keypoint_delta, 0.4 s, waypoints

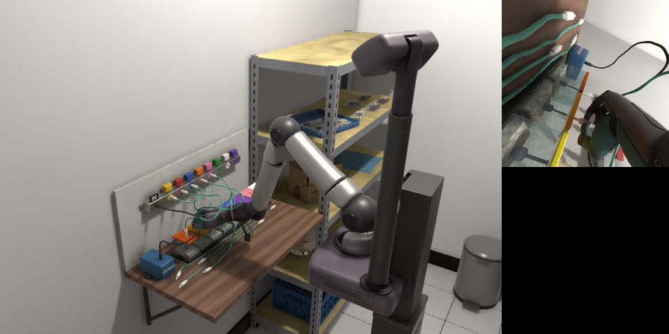R -207 879 1471, -79 24 56, -59 -8 -80, 0, tips 17 35 106, 19 56 108, 7 45 63, -10 43 56, -22 42 51. Base. Camera 1854, 0 41 91, 100 0 0

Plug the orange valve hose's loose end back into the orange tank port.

R501509500496498497501499504t503517490i504484489m500499500r500500500l500500500 B500500500
